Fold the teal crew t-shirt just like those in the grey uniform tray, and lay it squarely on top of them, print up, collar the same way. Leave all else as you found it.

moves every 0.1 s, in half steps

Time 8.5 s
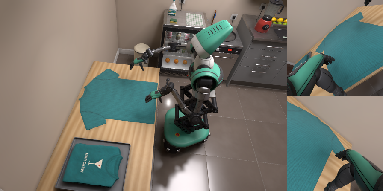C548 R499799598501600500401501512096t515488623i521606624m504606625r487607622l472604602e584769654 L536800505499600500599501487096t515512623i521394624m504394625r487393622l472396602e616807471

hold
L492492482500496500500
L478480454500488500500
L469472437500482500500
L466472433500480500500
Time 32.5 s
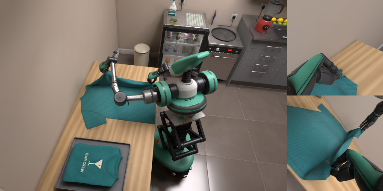C548 R533812568497599517401500485001t515536625i521551626m504552626r488547622l472549610e628799598 L429786579509597524595500468000t514462625i521448626m504448626r488453622l472451610e470772483

R498502481506502501500 L496508456509490498500
R497504477506502501500 L496512446509488498500
R499504477506502501500 L498514446509488498500e525452434
R499506479506502499500 L497518450507490497500e528458443
R498506481506502499500e488494499 L494518454507490497500
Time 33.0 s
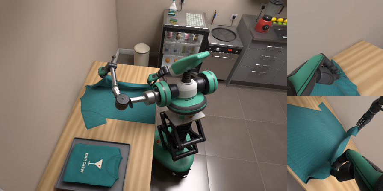C548 R533814563497598522401500487001t515536625i521551626m504552626r488547622l472549610e625799598 L428790567507594532597501477000t514462625i521448626m504448626r488453622l472451610e476760465

R498508481506502501500e490494500 L496520454507490497500
R499508479504502501500 L498520454509490498500
R500510482504502501500 L498524456509490498500
R500510484506502501500 L495526458507490497500
R498512483 L497528460506490499500
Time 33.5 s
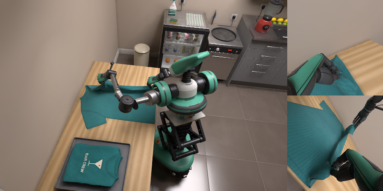C548 R532816559497596527401500489001t515536625i521551626m504552626r488547622l472549610e622799597 L427796555506592540599500486000t514462625i521448626m504448626r488453622l472451610e484751454

R498512483504502499500 L497528460506490499500
R500512484504502499500 L498530463506492499500
R499512485504502501500 L498532465506492499500
R499514485504502501500 L498536465504492499500
R499516485504502501500 L497538467504492499500
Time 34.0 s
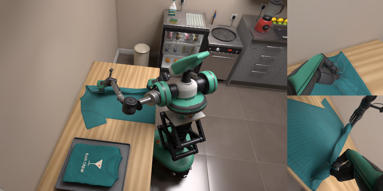C548 R532820555497595530400500491001t515536625i521551626m504552626r488547622l472549610e619800595 L426805546503589545600500494000t514462625i521448626m504448626r488453622l472451610e490748448

R499516485504500501500 L497538469504494499500
R499516485 L497538469504494501500
R499518487502502500500 L499542469504494501500
R499520487502502500500 L498544471
R498520489 L498546473502496500500
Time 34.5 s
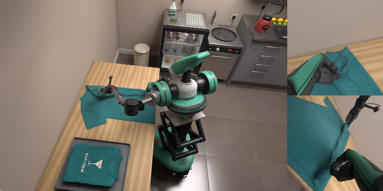C548 R531825551497594533400500492001t515536625i521551626m504552626r488547622l472549610e617802594 L425816538501587549600500499000t514462625i521448626m504448626r488453622l472451610e493747445

R500520490502500499500 L498548475502496500500
R500520492 L499550479
R499520494 L498548483500498500500
R501514496 L500530492
L500510498
